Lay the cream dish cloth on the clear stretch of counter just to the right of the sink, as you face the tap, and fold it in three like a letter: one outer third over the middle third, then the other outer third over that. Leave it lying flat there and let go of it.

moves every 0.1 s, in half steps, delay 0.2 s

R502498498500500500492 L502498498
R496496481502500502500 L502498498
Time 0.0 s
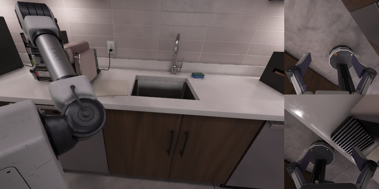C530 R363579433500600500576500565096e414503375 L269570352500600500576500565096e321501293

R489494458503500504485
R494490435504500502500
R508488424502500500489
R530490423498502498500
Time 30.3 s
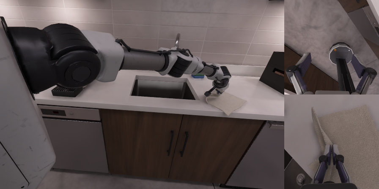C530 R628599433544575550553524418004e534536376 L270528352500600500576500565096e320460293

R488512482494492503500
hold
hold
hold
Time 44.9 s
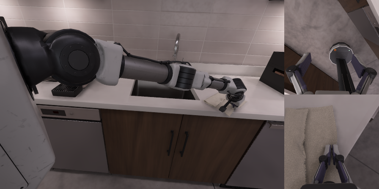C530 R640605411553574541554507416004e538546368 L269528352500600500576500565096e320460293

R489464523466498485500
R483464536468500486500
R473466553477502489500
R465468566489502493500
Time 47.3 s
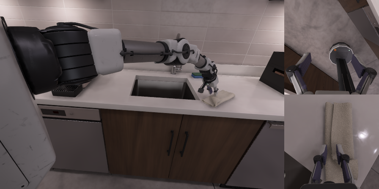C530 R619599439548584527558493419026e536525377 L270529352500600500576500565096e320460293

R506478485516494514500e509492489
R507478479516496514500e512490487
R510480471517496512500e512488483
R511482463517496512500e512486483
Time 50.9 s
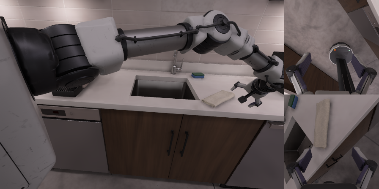C530 R626580392511575565559547435096e548507356 L270528352500600500576500565096e320460293

done
